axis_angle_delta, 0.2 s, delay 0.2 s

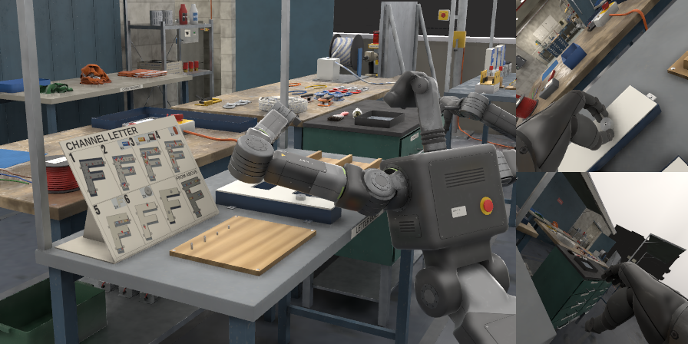R 480 -395 160, 60 -23 -77, 72 -26 64, 86, tips 15 -4 124, 21 98 125, 4 97 125, -13 98 122, -27 94 107. L 537 323 49, 4 1 -100, -94 -33 -4, 23, tips 20 -27 125, 24 -67 125, 6 -64 125, -10 -43 56, -22 -42 51. Base. Camera -1150 1290 566, 84 -49 -25, -50 -86 1

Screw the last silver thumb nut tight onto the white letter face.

right position: 0.0 0.0 0.0; gripper: 8.6; thumb: 0.0 0.1 0.0; index: 0.0 0.0 0.0; middle: 0.0 -0.1 0.0; ring: 0.0 0.0 0.0; little: -0.1 0.3 -0.2
left position: 0.0 0.0 1.4; gripper: 3.4; thumb: -0.3 0.5 0.0; index: -0.1 -0.4 0.0; middle: 0.0 -0.7 0.0; ring: 0.0 0.3 0.7; little: 0.1 0.3 0.7
base: 0.0 0.0 0.0
